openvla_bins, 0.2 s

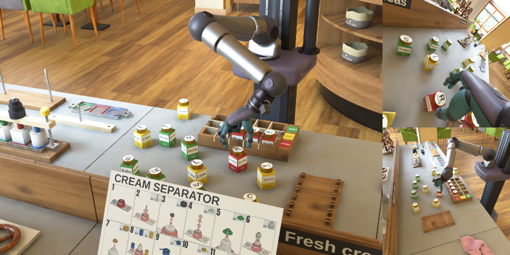R 151 52 1521, 4 88 48, -99 -3 15, 58, tips 15 10 125, 24 84 126, 6 84 125, -10 40 66, -21 39 59. Base. Camera 881, -5 -88 -48

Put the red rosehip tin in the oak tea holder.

128 131 129 128 127 128 149 128 130 128 128 126 128 128 126 128 128 128 128 128 128 128 128 128 128
